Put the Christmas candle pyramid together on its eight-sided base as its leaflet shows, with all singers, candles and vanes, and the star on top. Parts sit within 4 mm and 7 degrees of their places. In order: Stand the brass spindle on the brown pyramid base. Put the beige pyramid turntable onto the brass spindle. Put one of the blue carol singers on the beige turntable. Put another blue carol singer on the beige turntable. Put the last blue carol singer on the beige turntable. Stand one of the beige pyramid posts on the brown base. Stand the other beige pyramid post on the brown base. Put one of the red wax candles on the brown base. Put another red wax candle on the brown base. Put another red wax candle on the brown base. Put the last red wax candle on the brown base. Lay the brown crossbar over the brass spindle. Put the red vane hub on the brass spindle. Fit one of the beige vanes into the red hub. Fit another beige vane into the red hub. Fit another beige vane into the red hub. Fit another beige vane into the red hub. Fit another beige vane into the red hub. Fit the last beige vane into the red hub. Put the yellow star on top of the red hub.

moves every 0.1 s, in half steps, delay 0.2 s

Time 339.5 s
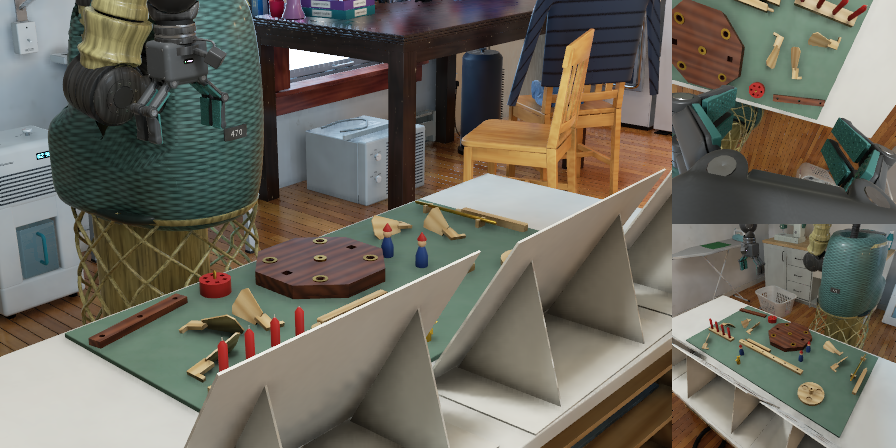C520 R440594618500600500431500428112e425471720

hold
B495500502
B482500506
B467500511
B456499515
B451499517
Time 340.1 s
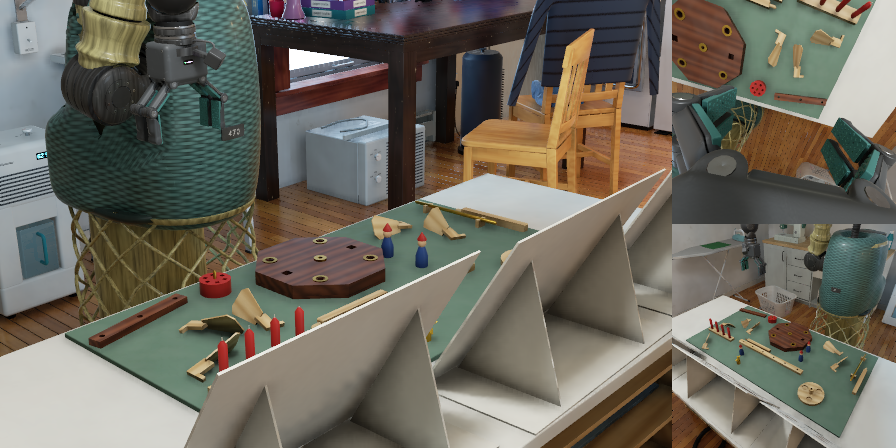C520 R439594621500600501432500427112e423472722

B451499516
B460500513
B473500508
hold
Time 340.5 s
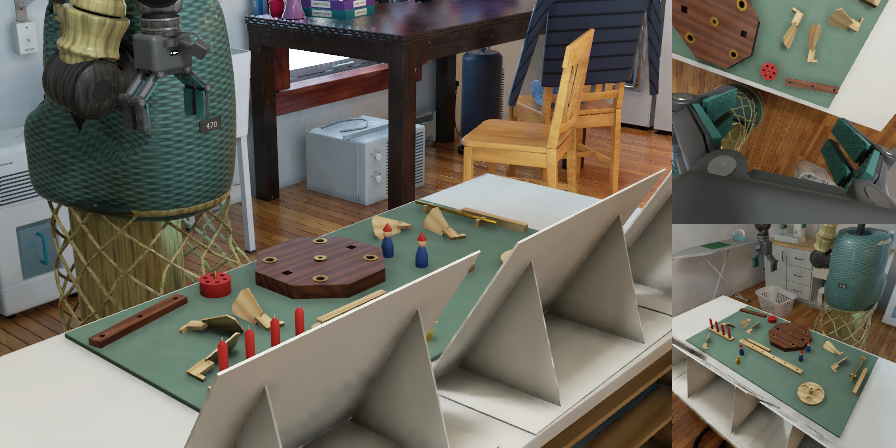C520 R431594637500600500435500424112e411471736

hold
hold
hold
hold
